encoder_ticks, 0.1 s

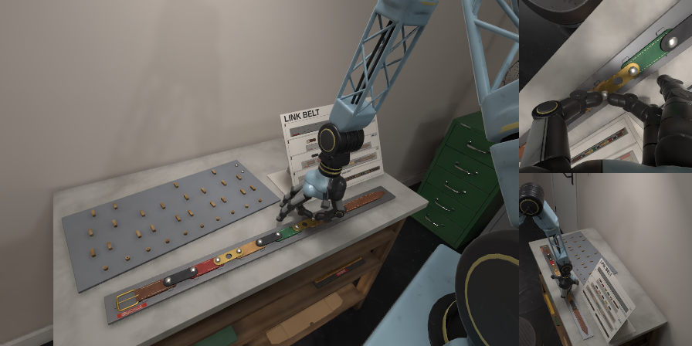R joints 42 42 9 129 -20 8 -50, 480 -257 32, 6 3 -100, 82 57 7, 6, tips 0 -17 158, 30 95 176, 0 13 160, -30 95 176. Torso joints 551. Camera 161 298 633, 57 -57 -59, -67 -74 6
2524,2526,2156,3514,1823,2141,1476,6,0,-17,158,30,95,176,0,13,160,-30,95,176,551

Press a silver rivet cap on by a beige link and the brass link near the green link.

2524,2531,2155,3514,1822,2135,1475,0,0,-12,156,30,95,176,0,5,156,-30,95,176,551
